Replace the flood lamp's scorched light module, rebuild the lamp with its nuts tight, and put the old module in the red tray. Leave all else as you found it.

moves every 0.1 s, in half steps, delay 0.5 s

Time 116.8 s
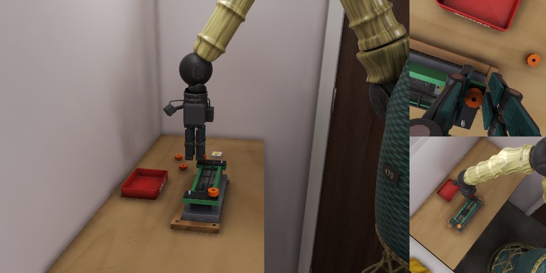C521 R497600480500600500504500600025e567445491

R499496497
R499492497
R498490499
R500492500
hold
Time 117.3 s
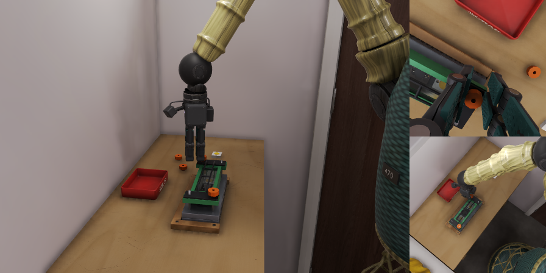C521 R497600480500600500493500600024e567445495

R500498500
hold
hold
R501486498500500500494
R502474501
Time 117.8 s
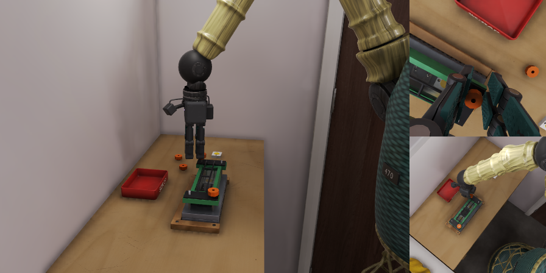C521 R497598480500600500493500600024e568445495

R503468506500508500494
R506474514500516500500
R507492529500530500500
R509512543500544500500
R514532559500560500500
R516544572500574500500
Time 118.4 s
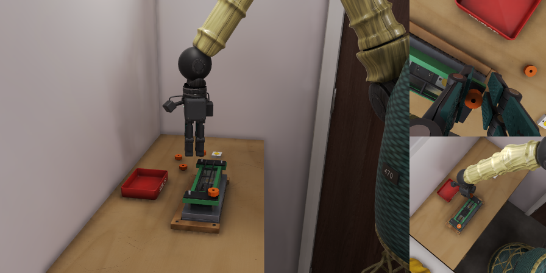C521 R497596480500600500493500600024e571444496

R517552579500582500500
R518558580500582500500
R517558570501572498500
R514554558501560498500
R510552540502542501500
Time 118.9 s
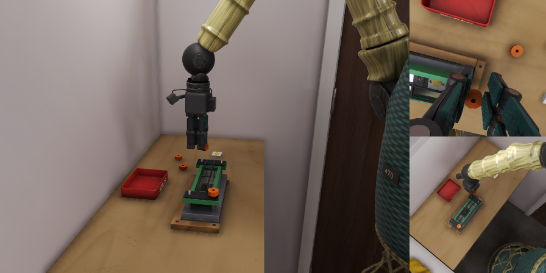C521 R499596489500600499527501596024e573442493

R506550523502524501500
R503540511500510500500
R501528503
R501512498
hold
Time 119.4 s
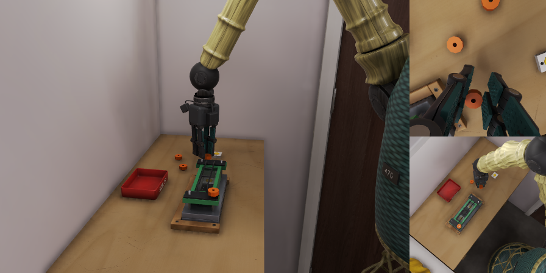C521 R504612510500600499584500553024e559450493

hold
hold
R500500500500500500513
hold
hold
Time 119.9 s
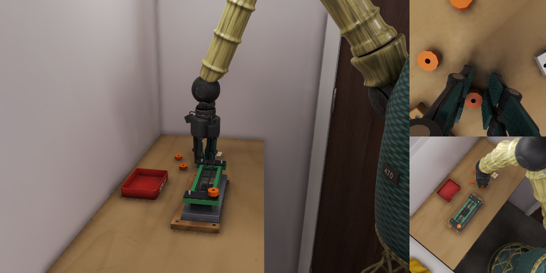C521 R505620512500600499588501547024e555454495

hold
R501496498
R501482498
R500464496500502500500
R500448479500508500500
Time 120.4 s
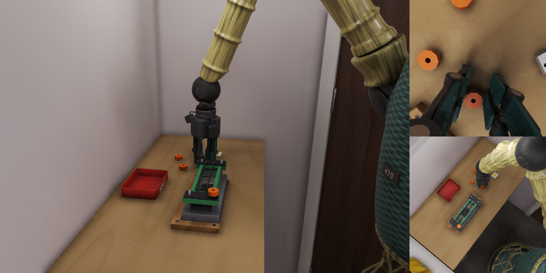C521 R505620512500600499588501547037e554454495

R501440460500516500500e543464450
R500438436500524500500e543464428
R502438420501530498503e544468410
R503440411501534498500e547472400
R502448415500532500500
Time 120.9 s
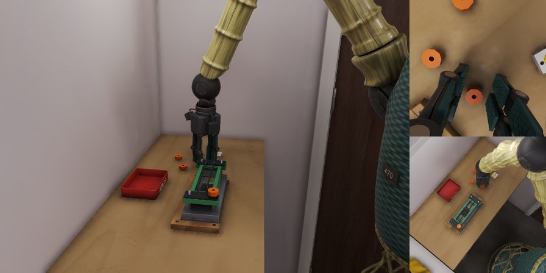C521 R505616512500600499588501547037e557451493

R502468446498520499500e530486469
R501488482e515490535
Re507494567
Re505496571
R499500497499500502500e507498567
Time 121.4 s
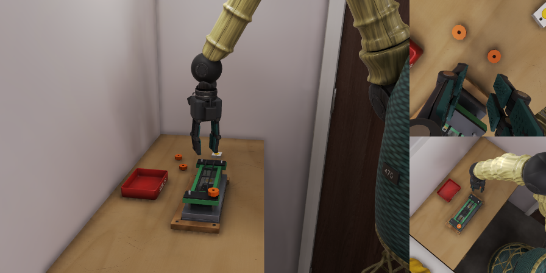C521 R505600495500600500597500525040e569443472

Re506500565
R500500500e506502565
Re503504565
Re503506565
Re505510566
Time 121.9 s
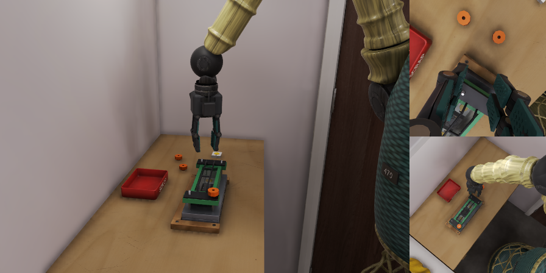C521 R505596488500600500599500517040e574440477

Re505512566
R501498498500502500500e504512564
R500490466500514500500e502500513
R501480421500530500500e502488445
R502482394500538500500e497484412
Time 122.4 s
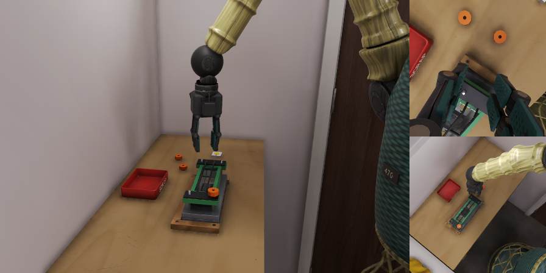C521 R505596488500600500599500517040e576441498

R504492386500540500500e490490408
R503504393498542499500e488496405
R501508396498542499500e489500399
R500508394498542499500e493502399
R503506388497542501500e496504398
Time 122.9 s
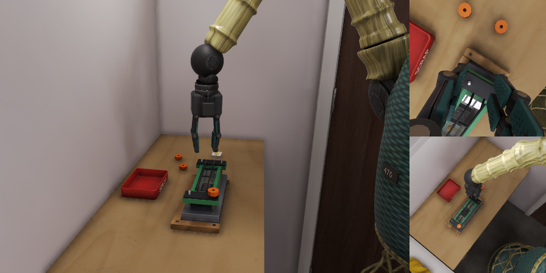C521 R505593477500600500600500502040e576440494

R503506393497540501500e502506403
R501506401497538501500e504510407
R501506421498532499500e505510428
R502504442498522499500e504508450
R500500470497512501500e503504477
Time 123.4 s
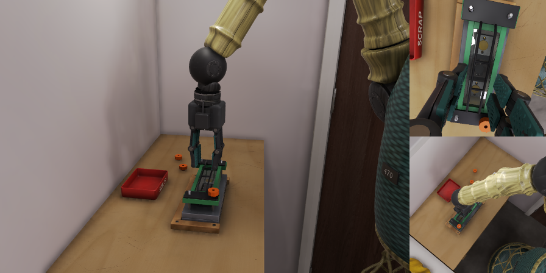C521 R505594452500600500595500468040e574440472

R500500491e500500496
R500500500500500500500e497500505
Re498500504
hold
hold
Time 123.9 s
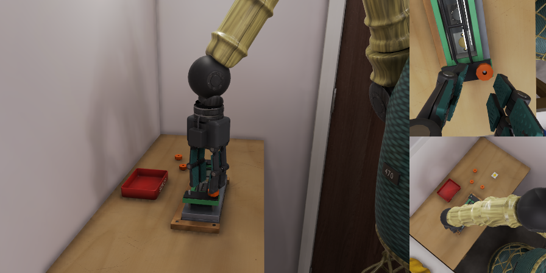C521 R505596428500600500580500440040e575442449

hold
hold
R501500503
hold
hold
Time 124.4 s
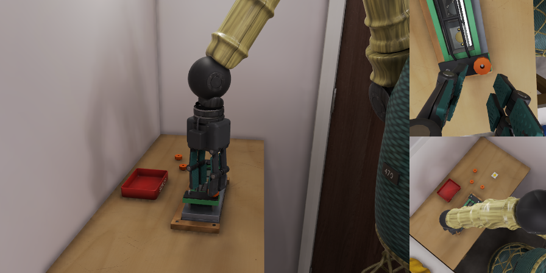C521 R505596427500600500579500439040e575442448

hold
R500508500500500500495
R502518501
R502522501
R502520501
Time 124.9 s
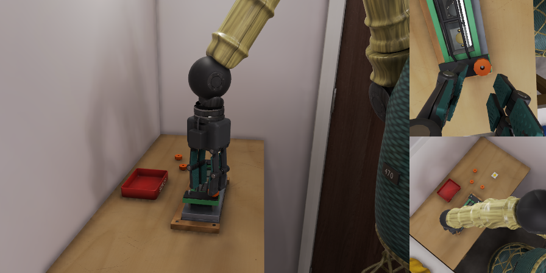C521 R505596427500600500579500439040e575442449

R500512500
R500504500500500500482
hold
hold
hold
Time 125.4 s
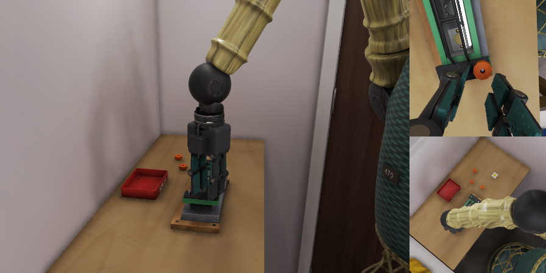C521 R505599428500600500579500439035e573443448

R503498499500492500500
R508498498500452500490
R514498494500406500500e481496569
R520498497500384500500e474498591
R521498500500382500500e473502597
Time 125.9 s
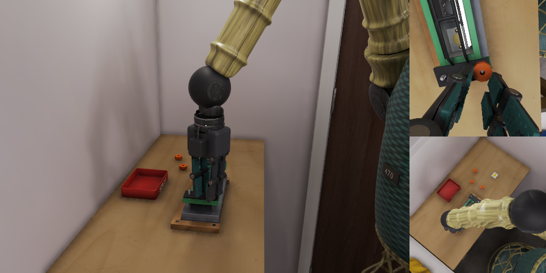C521 R505600428500600500579500439024e571444448

R520498504500382500500e472508599
R519498508500382500500e470514602
R515498510500382500500e466520606
R513498514501382498500e466528611
R508498515501382498500e463536616
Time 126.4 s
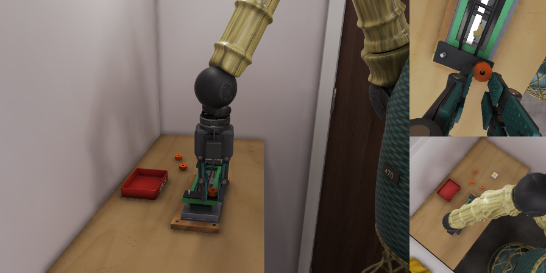C521 R509600427499600500599501515023e567444464

R504498518501388498500e463542612
R501498512500422500500e474532579
R498498504500468500510
R498498490500534500509
R499498481500592500500
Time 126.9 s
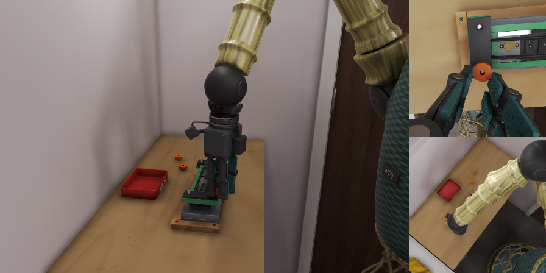C521 R513600430499600500531500595023e559450492

R496498478500616500500e536460395
R491498479498620499500
R486500488498620499500
R483502493498620499500e532480399
R482500491500618500500e526488409
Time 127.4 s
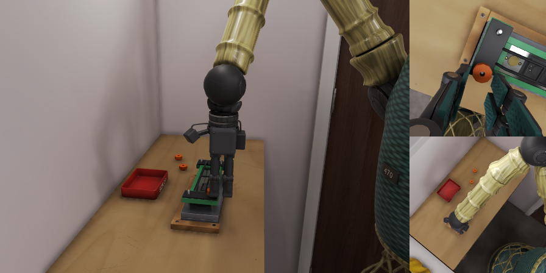C521 R513600431500600499516501599033e557453499

R480500494500618500500
R480500503498618499500
R483500507498612499500e525500420
R489498503500578500500e518502446
R496498500502530501490
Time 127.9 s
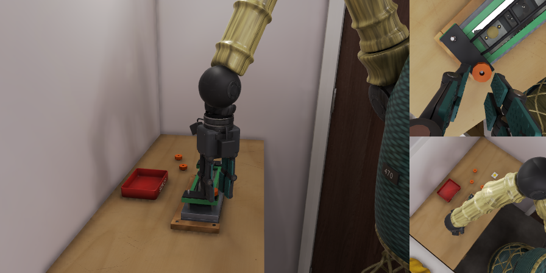C521 R510600427500600499596500528033e565445471

R505500498500464500500
R515500497500410500500
R520500497500384500500e474500586
R521500500500380500500e469504597
R520500504500380500500e468508603
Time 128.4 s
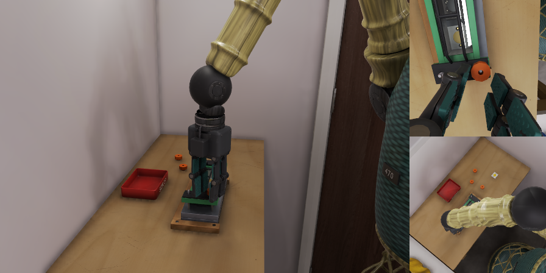C521 R505600427500600500581500442032e571444450

R519500508500378500500e467516605
R516500513500380500500e465524608
R512500516501382498500e462530613
R508500518501382498500e460538617
R504500518501386498500e463544612
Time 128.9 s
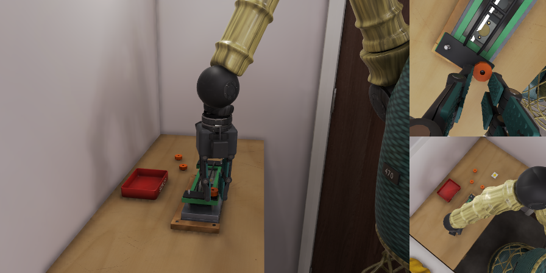C521 R510600427499600500594501535024e566444469

R501500512500422500500e475534577
R498500504500468500508
R498500492500534500500
R499500481499590497500e526466418
R496498478499616497500e532462397
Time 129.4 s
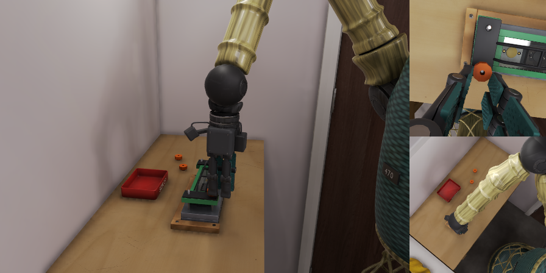C521 R513600431499600500521500598024e559450492

R493498480498620499500e533468395
R487500486500620500500e532474397
R484502491500618500500e531482401
R481500492500618500500e529486404
R481498497498618499500e529492409
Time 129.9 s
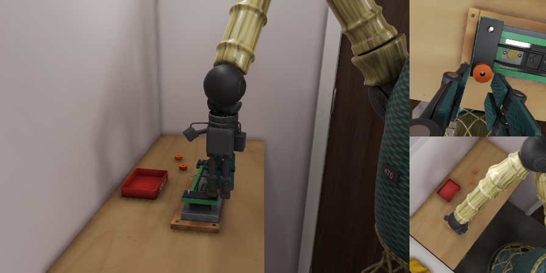C521 R513600430500600499538500593032e559450493

R481500501498618499500e527496412
R482500504500612500500e525500420
R487500502500578500500
R495500502500532500491
R506500501500466500500
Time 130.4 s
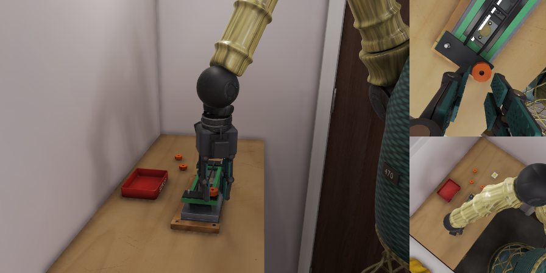C521 R508600427500600500600500496032e568444461

R515500497502410501500
R522500496502384501497e475498584
R521500500500378500500
R520500504498378499500
R519500508500380500500e469516604
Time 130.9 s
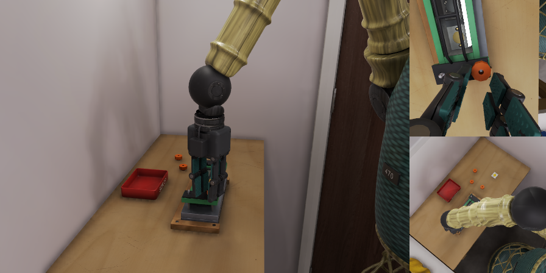C521 R506600427500600500587500451025e571444452

R516500513500380500500e466522609
R512498516501380498500e462530613
R508498518501380498500e461538615
R505498516500388500500e464544610
R501498512500422500500e475536577
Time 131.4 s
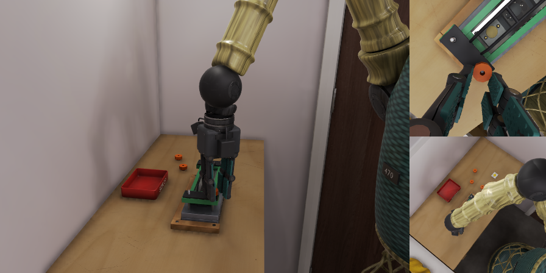C521 R511600427499600500589501545024e566444470

R500498504500460500500e486520543
R500498500500484500500
R501498498500496500500
hold
hold
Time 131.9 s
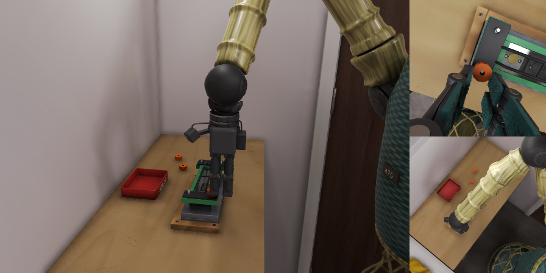C521 R513600432500600499499501600024e556454501

R499498488500550500508
R500498479500600500500e530460407
R497498476500620500500
R493500480498618499500
R486500488498618499500e532474399
R482500491498618499500e529482404
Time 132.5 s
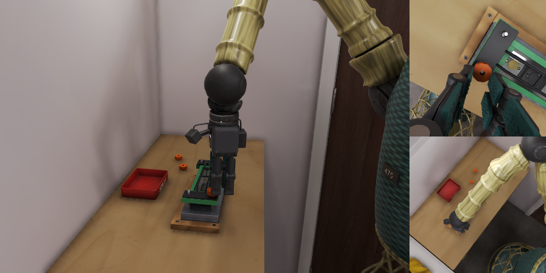C521 R513600432500600499492501600024e556455504

R481500492500618500500e530488407
R480500496500618500500e529492409
R479498500498620499500e527496412
R481498506498612499500e525500420
R488500505500576500500e516502445
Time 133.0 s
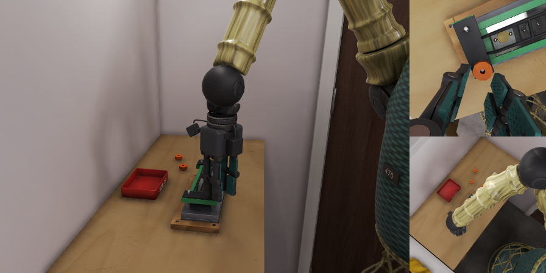C521 R511600428500600500581500558032e564445476

R496500503500530500491
R507500499500466500500
R516500495502410501500
R521500495502382501500e475500584
R521500500500378500497e468506601
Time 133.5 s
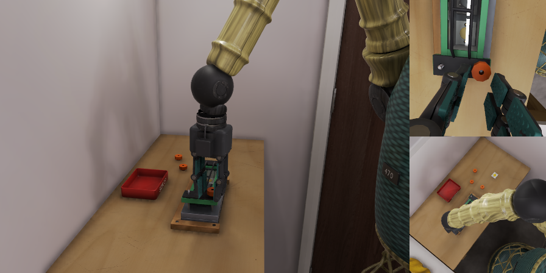C521 R506600427500600499589499454032e571444453

R520500504498378499500e467510605
R519500508500382500500e468516603
R516500513500382500500e466522606
R512500516501382498500e464530610
R508500518501382498500e461540615
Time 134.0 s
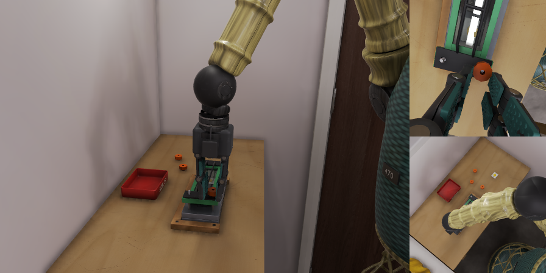C521 R508600426499600500600501491025e569444459

R505500516500388500500e463544612
R502500513500420500500e472534578
R500500504500468500508e487516532
R500500491501534498500
R499500481499590497500e526466418
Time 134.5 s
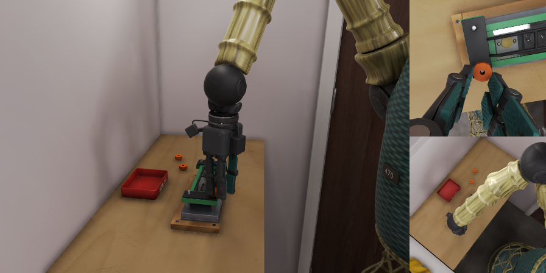C521 R513600429499600500551501586024e561448486

R495498479498616499500e532462397
R492498482500620500500e534466394
R487500486500618500500e533474395
R483500489498620499500e531482401
R481500492498618499500e528486406
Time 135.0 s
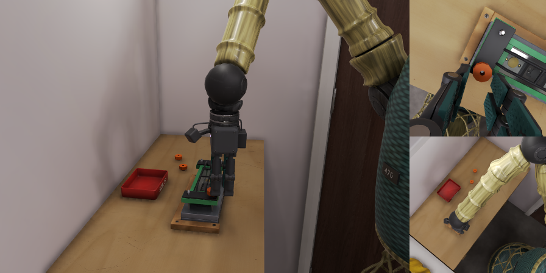C521 R513600431500600499507501600032e557453499

R481500497498618499500e527492408
R479500500500618500500e527496412
R482498504500612500500
R488500505500578500500
R496500503500530500491
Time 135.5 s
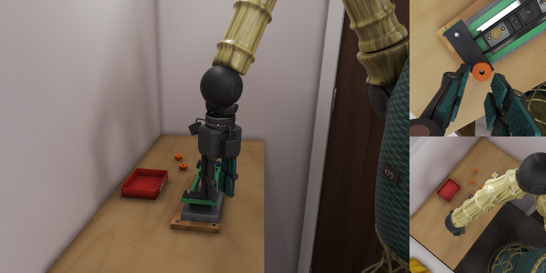C521 R510600427500600500592500538032e565445472

R505500498500466500500
R514500496500410500500e480498567
R521500495500384500497e472500590
R521500500500378500500e471504596
R520500504500380500500e468510601
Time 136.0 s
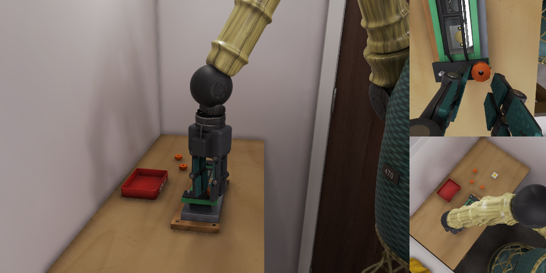C521 R506600427500600500583500444032e571444450

R519500508500382500500e468516606
R517500511501382498500e465524608
R513498514501380498500e462532613
R509498516501382498500e461538615
R507500517500388500500e464544610
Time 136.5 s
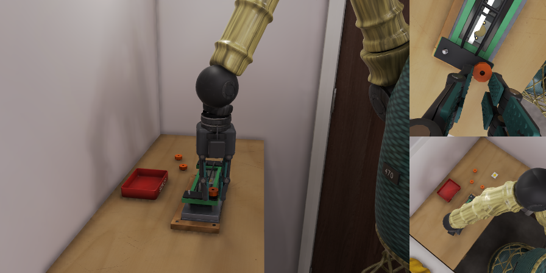C521 R510600427499600500597501526025e566444470

R502500513500422500500
R500500504501468498508
R499500493499536497500
R498500483498592499500e525464420
R495498479500614500500e532460397
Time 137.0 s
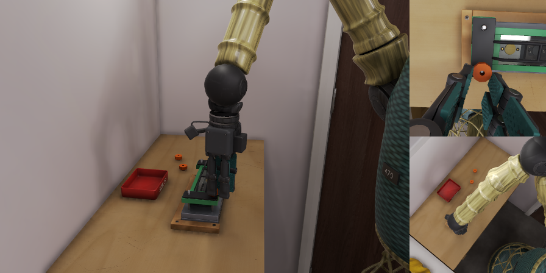C521 R513600430499600500531500595024e559450493

R493498480501618498500
R487500486498620499500
R483500489498620499500e531480403
R481498492498620499500e529488409
R481500497500618500500e528492410
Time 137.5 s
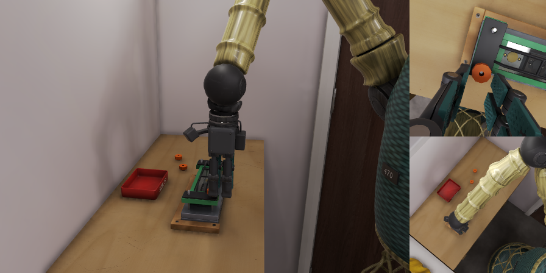C521 R513600430500600500538501592033e560449489

R481500501500618500500e527496412
R482500504500612500500e524498417
R486500504500576500500
R494500503500532500490
R507500499500464500500
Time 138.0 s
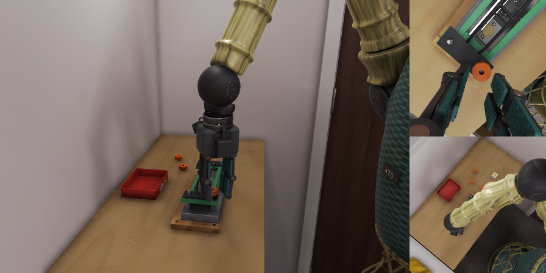C521 R509600427500600499599500517033e567444467

R516500495499410502500
R521500495500384500500e476500587
R522500501500378500500e470506598
R520500504500380500500e470510602
R519500508500380500500e467516605
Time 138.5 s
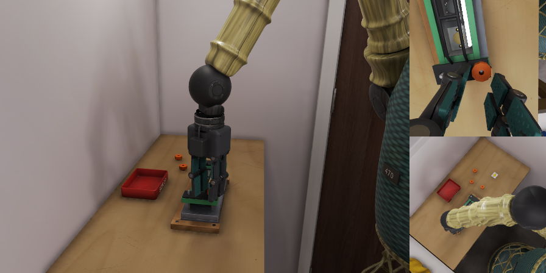C521 R505600427500600500583500444027e571444452

R517498511501380498500e464524610
R515498515501382498500e462532613
R509498516500382500500e462540618
R507498517500388500500e464544610
R502498513501422498500e475536577
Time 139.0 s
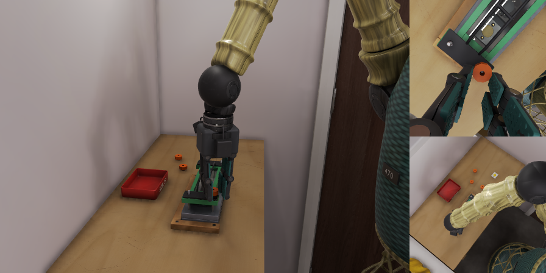C521 R510600427499600500594501535025e566444470

R501498507501460498500e487520541
R502498501500486500500
hold
R501498498500500500500
hold
